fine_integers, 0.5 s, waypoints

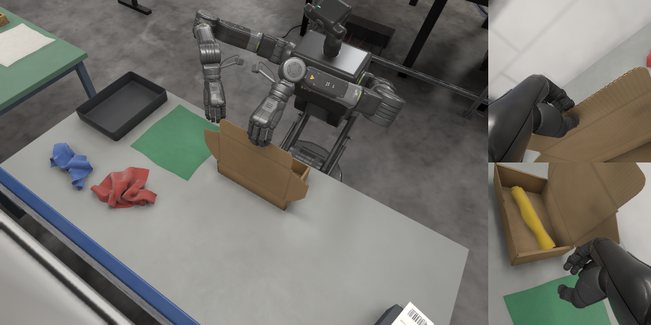R 494 -222 1004, 0 0 -100, 71 70 0, 25, tips 15 27 124, 21 67 125, 4 67 125, -13 67 121, -28 69 109. L 616 7 1138, 24 0 -97, -97 0 -24, 0, tips 15 -38 125, 21 -52 125, 4 -52 125, -13 -52 122, -28 -54 110. Base. Camera 1175 321 1883, -50 -31 -80, -56 83 3
49396,-22186,100385,12079,28980,11,2523,1503,2676,12409,2079,6691,12549,409,6707,12520,-1276,6732,12139,-2772,6912,10904,61552,734,113783,-20908,20917,-2518,0,1509,-3772,12472,2086,-5221,12471,408,-5173,12540,-1328,-5221,12209,-2788,-5383,11001,0,0,0

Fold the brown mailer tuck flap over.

49363,-22181,100408,12079,28978,18,2568,1494,2629,12412,2085,6730,12563,394,6792,12580,-1275,6722,12109,-2799,6973,10942,60317,706,113410,-19764,19532,-4584,0,1624,-5102,12030,2067,-4992,12381,426,-4888,12412,-1275,-4969,12161,-2711,-5203,10947,9,15,2
